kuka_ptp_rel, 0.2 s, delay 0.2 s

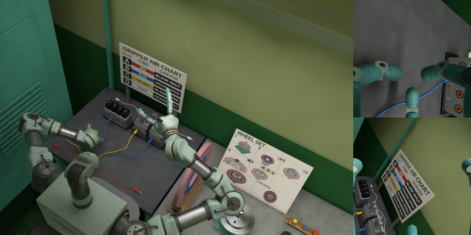R joints 97 41 -55 129 -140 64 -61, 484 -17 590, 66 75 -7, 75 -64 13, 142, tips 0 -82 147, 71 41 147, -71 41 147. L joints 67 61 -99 120 57 -107 -27, 485 408 60, 51 47 -72, 49 53 69, 27, tips 0 22 132, 19 -10 133, -19 -11 133. Torso joints 395. Base. Camera -321 -472 1637, 58 27 -77, 52 -85 9

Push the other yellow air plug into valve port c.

L: PTP_REL {A1 -0.62, A2 3.26, A3 0.69, A4 -1.79, A5 3.60, A6 0.54, A7 2.33}
L: GRIP(27.1)
